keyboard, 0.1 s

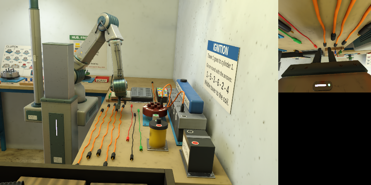R -79 458 1473, 4 64 76, -100 1 4, 20. Base. Camera 512, 1 26 97, 100 -4 0

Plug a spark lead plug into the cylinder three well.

> a1 f6 w11
